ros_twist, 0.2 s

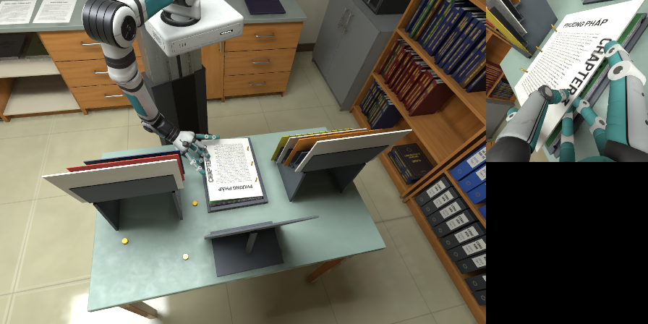R 403 -105 59, 63 54 -56, -42 -37 -83, 2, tips 0 -7 144, 89 -29 145, 6 8 147, -5 9 146, -96 -32 142. Base. Camera 990 -401 978, -43 37 -82, 56 83 8

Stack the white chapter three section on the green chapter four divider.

twist: {linear: {x: -0.002, y: -0.002, z: -0.001}, angular: {x: -0.03, y: 0.03, z: -0.01}}
gripper: {position: 0.000}
thumb: {thumb_x: -0.005, thumb_y: -0.059, thumb_z: 0.034}
index: {index_x: 0.000, index_y: 0.000, index_z: 0.000}
middle: {middle_x: 0.055, middle_y: 0.072, middle_z: 0.061}
ring: {ring_x: -0.050, ring_y: 0.068, ring_z: 0.056}
little: {little_x: 0.014, little_y: -0.002, little_z: 0.008}
cmd_vel: {linear: {x: 0.000, y: 0.000}, angular: {z: 0.00}}
